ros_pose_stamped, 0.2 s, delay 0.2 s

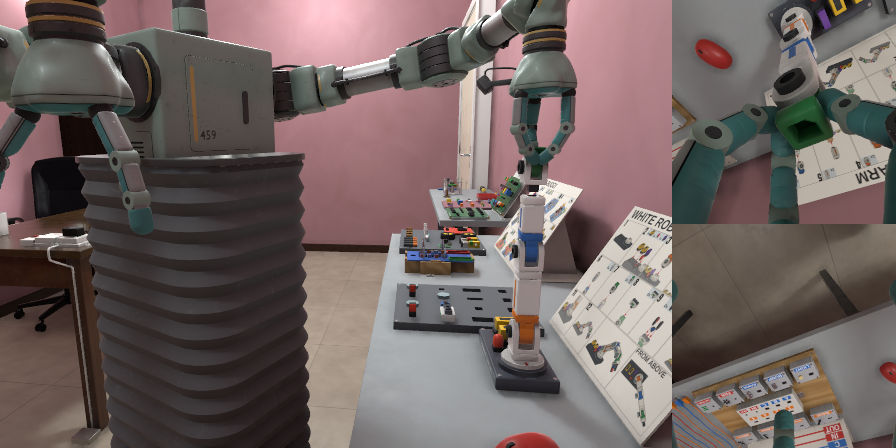R 329 -381 349, 0 0 -100, 49 87 0, 142, tips 0 -82 147, 71 41 147, -71 41 147. L 615 162 381, 2 -4 -100, -42 91 -5, 14, tips 0 33 146, 5 -4 146, -5 -3 146. Base. Camera 763 -601 413, -56 81 -18, 82 57 -2
right_pose: {position: {x: 0.3292, y: -0.3812, z: 0.3487}, orientation: {x: -0.254, y: -0.967, z: -0.001, w: 0.002}}
right_gripper: {position: 0.1421}
right_thumb: {thumb_x: 0.0000, thumb_y: -0.0818, thumb_z: 0.1467}
right_index: {index_x: 0.0707, index_y: 0.0408, index_z: 0.1467}
right_middle: {middle_x: -0.0707, middle_y: 0.0408, middle_z: 0.1467}
left_pose: {position: {x: 0.6146, y: 0.1623, z: 0.3813}, orientation: {x: -0.214, y: 0.977, z: -0.023, w: 0.006}}
left_gripper: {position: 0.0144}
left_thumb: {thumb_x: 0.0000, thumb_y: 0.0330, thumb_z: 0.1459}
left_index: {index_x: 0.0053, index_y: -0.0035, index_z: 0.1458}
left_middle: {middle_x: -0.0052, middle_y: -0.0034, middle_z: 0.1459}
base: {forward: 0.0000, left: 0.0000, turn_left: 0.000}

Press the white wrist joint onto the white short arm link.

right_pose: {position: {x: 0.3291, y: -0.3812, z: 0.3488}, orientation: {x: -0.254, y: -0.967, z: -0.001, w: 0.002}}
left_pose: {position: {x: 0.6140, y: 0.1622, z: 0.3781}, orientation: {x: -0.210, y: 0.977, z: -0.025, w: 0.013}}
left_gripper: {position: 0.0157}
left_thumb: {thumb_x: 0.0000, thumb_y: 0.0168, thumb_z: 0.1401}
left_index: {index_x: -0.0129, index_y: 0.0076, index_z: 0.1323}
left_middle: {middle_x: 0.0130, middle_y: 0.0072, middle_z: 0.1318}
base: {forward: -0.0001, left: 0.0000, turn_left: 0.000}
